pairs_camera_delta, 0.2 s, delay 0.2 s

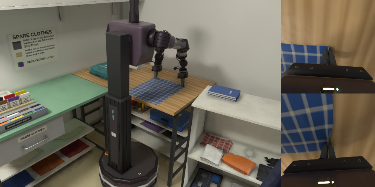R 382 -77 2130, 3 94 34, 64 -28 72, 3. L 146 -160 2292, -12 88 46, 64 -29 72, 4. Base. Camera 1661, 2 -90 -43

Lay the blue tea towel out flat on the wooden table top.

R: position x=-2 y=+2 z=-1 rotation rx=-0.4 ry=-0.2 rz=+0.3 grip=+3 | L: position x=-3 y=+3 z=-2 rotation rx=-0.5 ry=-0.2 rz=+0.4 grip=+2
